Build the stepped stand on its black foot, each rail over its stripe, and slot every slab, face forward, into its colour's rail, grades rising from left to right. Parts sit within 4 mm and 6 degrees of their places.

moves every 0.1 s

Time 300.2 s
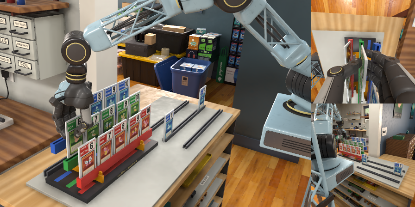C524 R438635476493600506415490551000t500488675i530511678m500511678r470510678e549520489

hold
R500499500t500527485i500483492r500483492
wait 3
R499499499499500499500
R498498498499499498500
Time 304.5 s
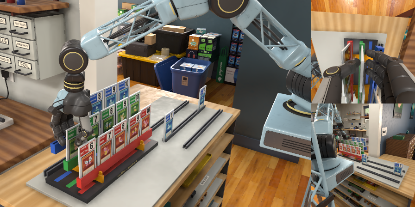C524 R437641475494600505414492550014t500480675i530517678m500517678r470518678e546524489

R498500502
R498500501
hold
hold
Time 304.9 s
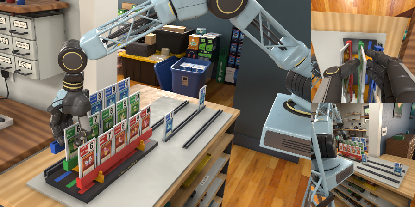C524 R437642476494600505414492550014t500480675i530517678m500517678r470518678e545525489

hold
hold
R501499500
R502499499
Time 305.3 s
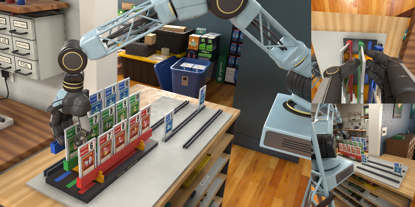C524 R437642476494600505414492550014t500480675i530517678m500517678r470518678e545525489

R503500499
hold
R501500500
hold
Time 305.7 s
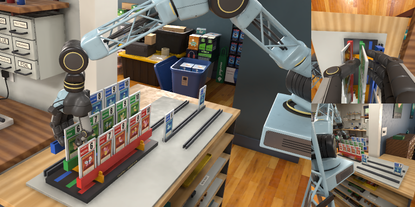C524 R437642475494600505414492550014t500480675i530517678m500517678r470518678e546524489

hold
hold
R500498500t500499500i500501500m500501500r500501500
R500488500t500496500i500504500m500504500r500504500
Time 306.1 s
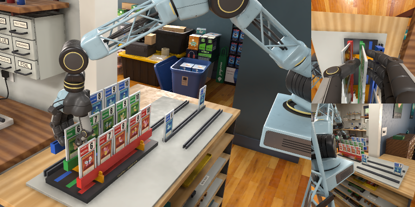C524 R437641475494600505414492550014t500480675i530517678m500518678r470518678e546524489

R501475501
R502459502
R505449506
R514452521
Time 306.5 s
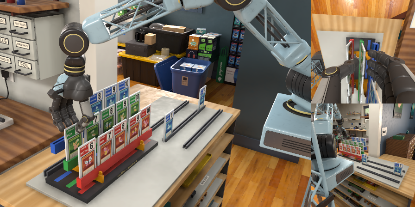C524 R438626476494600505414492550021t500477676i530521678m500521678r470522678e551518491

R526462537e528465517
R535476549e533463521
R540486554e533465524
R541495557e531468526
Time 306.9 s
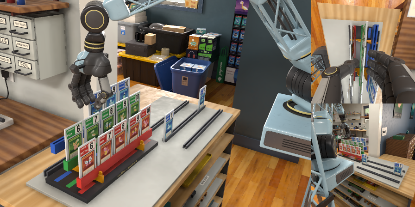C524 R452615494494600505414492550021t500476676i530521678m500521678r470522678e564502499

R541499558e530472526
R541502558e528476524
R541504557500500499500e527480523
R541505558e526482523
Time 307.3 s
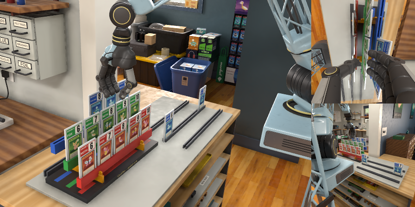C524 R468615515494600505414492550022t500476676i530521678m500521678r470522678e577491510

R541505558e525484522
R541505557
R541505557
R541505558
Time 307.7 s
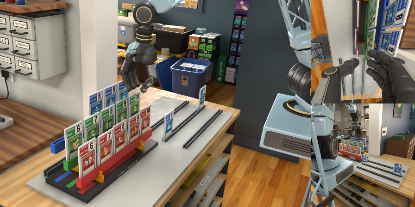C524 R488617542494600504414493550022t500476676i530521678m500521678r470522678e588485519

R541504558500500500500
R541504557
R541505557
R541505557
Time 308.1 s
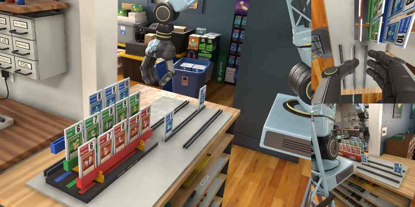C524 R506619566493600504414492550022t500476676i530521678m500521678r470522678e597481527

R541505557
R541504558
R541505558
R540505557
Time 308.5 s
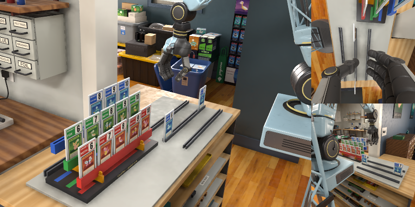C524 R524621590494600504414493550022t500476676i530521678m500521678r470522678e603480534

R540505557
R541505557
R541506557
R540509557
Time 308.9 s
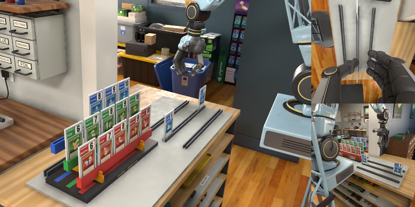C524 R542624614494600503414493550022t500476676i530521678m500521678r470522678e605480543

R540512557e493508525
R539517556
R538523553
R533532546
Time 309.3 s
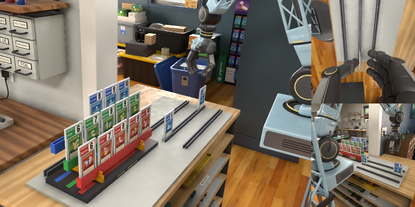C524 R559631637494600503414493550022t500476676i530521678m500521678r470522678e602485556

R525538536
R514536520
R505528508501499500500
R501516501
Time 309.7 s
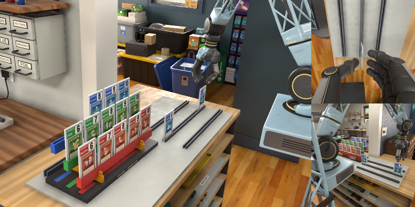C524 R567645647494600503414493550022t500476676i530521678m500521678r470522678e598491569

R500507499
hold
hold
R499500499
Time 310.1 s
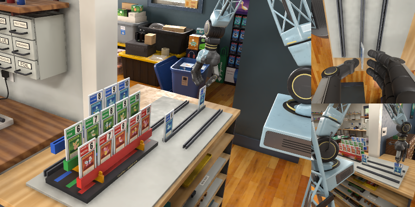C524 R567647647494600503413493549022t500476676i530521678m500521678r470522678e597492570

hold
hold
hold
R501511501
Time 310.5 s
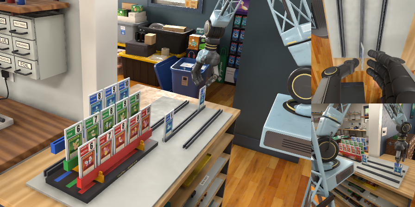C524 R567647647494600504413493549022t500476676i530521678m500521678r470522678e597492570

R502523502t500501500i500499500m500499500r500499500
R502536502t500504500i500495500m500496500r500496500
R501541502
R500536500t500504500m500496500r500496500
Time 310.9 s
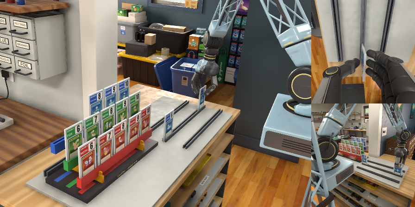C524 R567663647494600503413493550015t500479675i530517678m500518678r470519678e593498578

R500525500t500505498i500498499m500497499r500498499
R500512500t500500501i500499500m500499500r500499500
R500503500500501500500t500503500i500496500m500497500r500497500
Rt500503501m500497501r500497501
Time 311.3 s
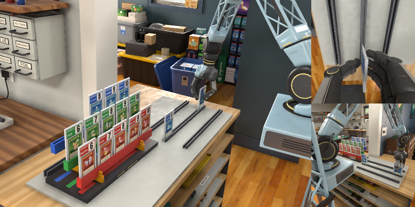C524 R567667647494600503414493550010t500482675i530515678m500515678r470516678e591502583

Rt500504500i500496500m500496500r500496500
Rt500504500i500496500m500495500r500496500
Rt500504500i500496500m500495500r500495500
Rt500499500i500495500m500495500
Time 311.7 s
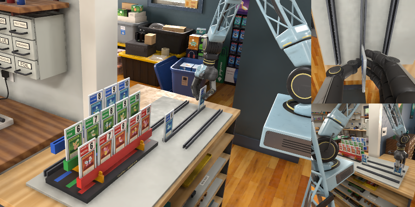C524 R567667647494600503414493550003t500485676i530511678m500511678r470512678e591502583

Rt500503498i500499499m500498499r500499499
Rt500515493i500494497m500493497r500494497
Rt500526487i500489495m500489495r500489495
Rt500530484i500485493m500485493r500486494
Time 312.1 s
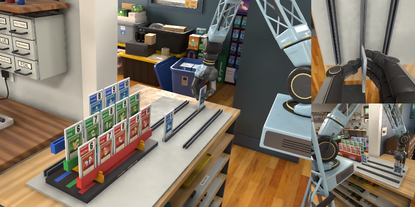C524 R567667647494600503414493550000t500487675i530510678m500510678r470511677e591502583

hold
Rm500484493r500485494
Rt500527485
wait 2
R500488499
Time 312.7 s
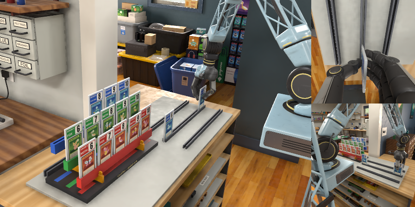C524 R567667647494600503414493550000t500487675i530510678m500510678r470511678e591502583

R499474498
R495457493
R489447486e509474459
R479443476
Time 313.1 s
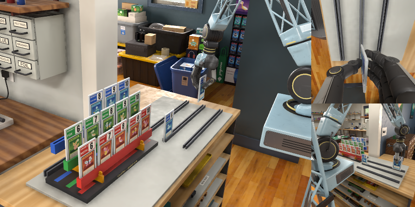C524 R564648643494600503414493550000t500487675i530510678m500510678r470511678e595493571

R471446466
R466453460
R463459456
R460464453
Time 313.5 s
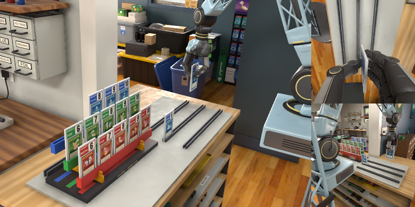C524 R549629627494600504414493550000t500487675i530510678m500510678r470511678e600484552

R458468451
R457471450
R457474450500500501500
R457476449
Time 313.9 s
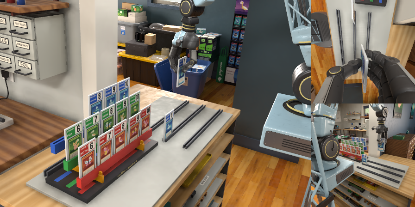C524 R530617606494600505414492550000t500487675i530510678m500510678r470511678e603480539

R457478448
R456480448
R455481448
R455480448
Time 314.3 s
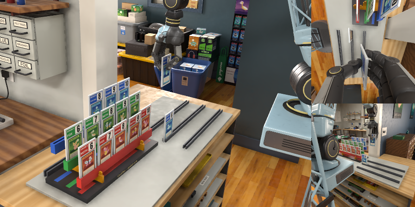C524 R513609587494600505414492550000t500488675i530510678m500510678r470511678e602480532

R456480448e488503483
R456481448
R456481447
R456481448
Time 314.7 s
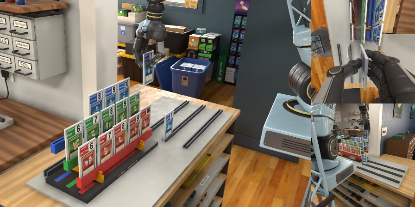C524 R491600563494600505414492550000t500488675i530510678m500510678r470511678e596481525

R456481449500500501500
R456481448
R456480448
R456480448
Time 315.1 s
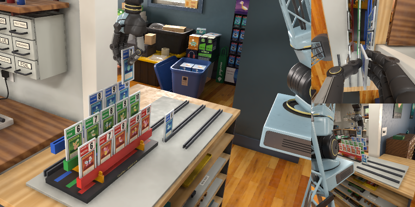C524 R472592541494600505414492551000t500488675i530510678m500510678r470511678e587485519

R456481448
R455482448t500526486i500484493m500483492r500484493
R455483448
R455488448500500501500e465526477
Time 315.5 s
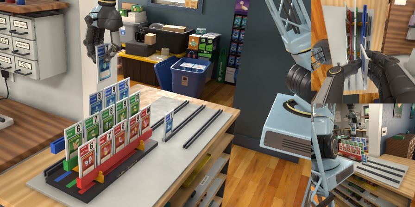C524 R452584519494600506414492551000t500488675i530510678m500510678r470511678e574493512

R456494449
R463508456
R472523468
R485543485
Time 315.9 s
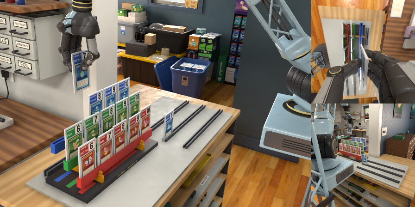C524 R438590503493600506414491551000t500488675i530510678m500510678r470511678e559506504

R495558496
R500565501
R501561502
R501548501
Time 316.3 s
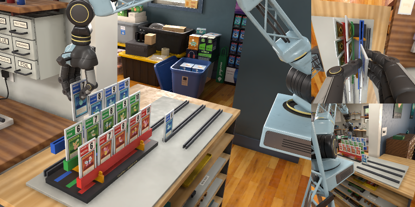C524 R437613503493600506414491551000t500488675i530510678m500510678r470511678e554511502

R501532501
R501517501
R501510501
R501504500
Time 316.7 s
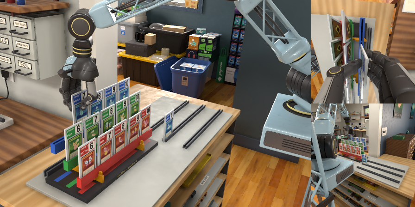C524 R437623503493600506414491551000t500488675i530510678m500510678r470511678e552513502

R501502500
hold
hold
hold
R500499499
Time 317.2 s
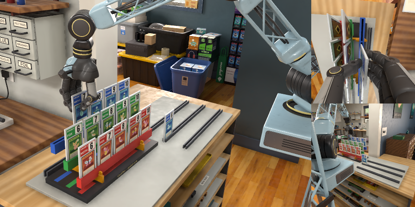C524 R438623503493600506414491551000t500488675i530510678m500510678r470511678e552513502

R499497497501501501500
R499497496502501502500
R499499497
R500503500
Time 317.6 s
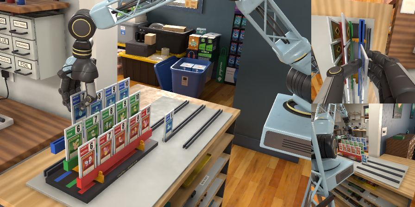C524 R437623501491599507415488551000t500488675i530510678m500510678r470511678e552513500

R500506502
R501506501
R501505500
R500505500
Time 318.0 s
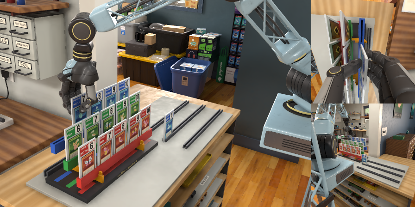C524 R437625501491599507415488551000t500488675i530510678m500510678r470511678e552514500

R500505500
R500505500
R501505500
R500505500
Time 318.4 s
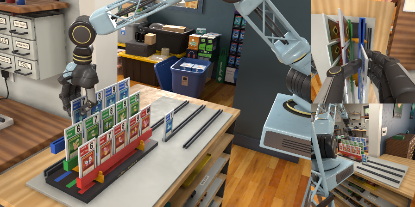C524 R437628501491599507415488551000t500488675i530510678m500510678r470511678e551514500

R500505500t500525487m500482491r500484492
R500504500
R501503501
hold
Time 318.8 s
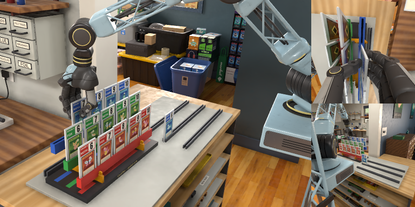C524 R437629501491599507415488551000t500487675i530510678m500510678r470511678e551515500

hold
R500500500
Rt500519491i500488495m500487494r500488495
Rt500507497i500496498m500495498r500496498
Rt500499500i500501500m500501500r500501500
hold
Rt500499500
Ri500501500m500500499r500500499
Rt500497500i500503500m500503500r500503500
Rt500496500i500504500m500504500r500504500
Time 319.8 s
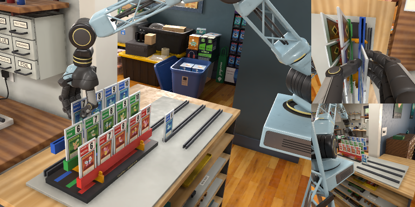C524 R437629501491599507415488551005t500484675i530513678m500513678r470513678e551515500

hold
Ri500503500m500503500r500502500
hold
Rr500501500
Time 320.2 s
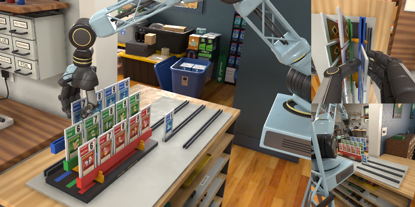C524 R437630501491599507415488551012t500481675i530516678m500517678r470516678e551515500

Rt500499501i500501500
hold
hold
hold
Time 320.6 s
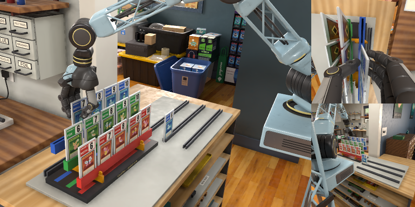C524 R437630501491599507415488551013t500480676i530517678m500517678r470517678e551515500

hold
hold
hold
hold
hold
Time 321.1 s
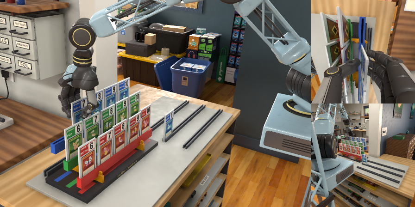C524 R437630501491599507415488551014t500480676i530517678m500517678r470517678e551515500

hold
hold
R500488500t500498500i500502500m500502500r500502500
R500475500t500496500i500504500m500504500r500504500
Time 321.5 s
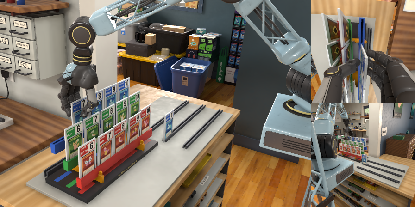C524 R437626501491599507415488551015t500479676i530518678m500518678r470518678e551515500

R502459501m500504500r500504500
R506452504
R517457514
R531470526
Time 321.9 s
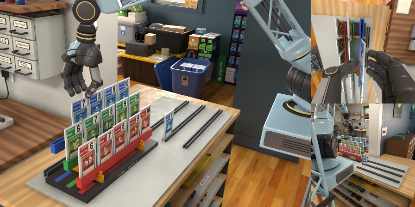C524 R440610503491599508415488551021t500476676i530521678m500521678r470521678e558507502

R544486536
R551497542499500499500e538468516
R554507543
R554512543
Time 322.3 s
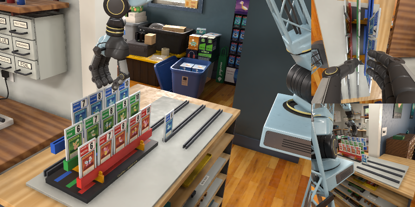C524 R464609521491599506415489551022t500476676i530521678m500521678r470521678e574493509

R554515543500499498500
R553516543499499498500
R552518543
R552520543
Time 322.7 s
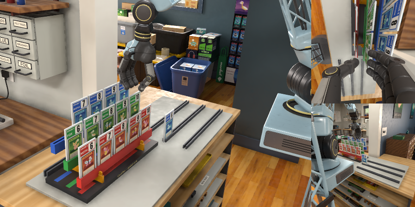C524 R486616539492600505414490550022t500476676i530521678m500521678r470521678e588485517

R552522542500500498500
R551525541499500498500
R549530539
R546534537500499499500
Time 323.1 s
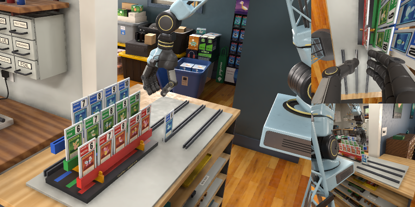C524 R508627556493600504414492550022t500476676i530521678m500521678r470521678e596482523

R538540531
R529544524500500499500
R517539514
R507529506
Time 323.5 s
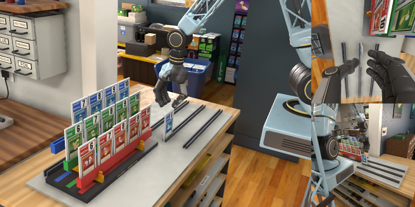C524 R519644564494600503414493550022t500476676i530521678m500521678r470521678e591484529

R502516501
R500507500
R500501500
hold
hold
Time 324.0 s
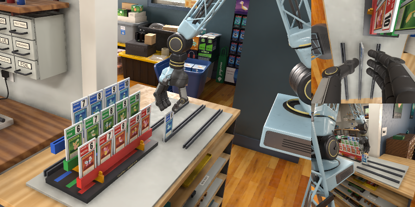C524 R519647564494600503414493550022t500476676i530521678m500521678r470521678e587486530

R499500500
hold
R499500500
hold
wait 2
